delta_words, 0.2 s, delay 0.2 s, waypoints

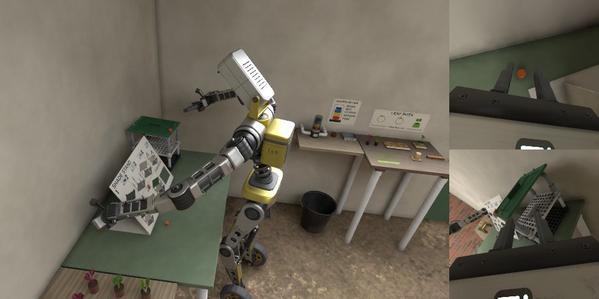R -182 809 1657, -74 16 -65, -52 47 72, 36. L -492 1020 909, -55 74 38, 57 0 82, 38. Base. Camera 1073, 4 55 84, 100 -6 0

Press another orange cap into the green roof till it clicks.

R right 1 away 1 L down 34 tipaway 0 B500500500
